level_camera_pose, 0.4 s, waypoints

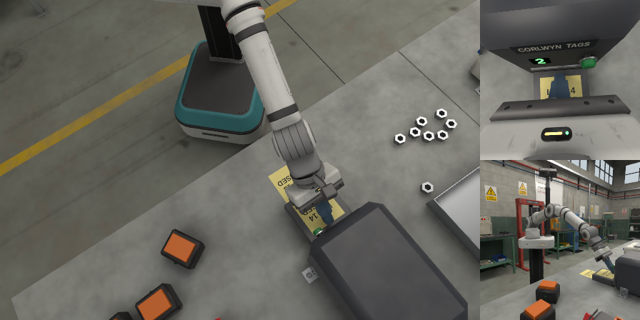R 119 785 162, 34 79 -51, -84 1 -55, 0. Camera 1698, -9 93 37, 100 10 0
R530696291534579449416501445000

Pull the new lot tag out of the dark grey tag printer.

R530697290534579449416501445000
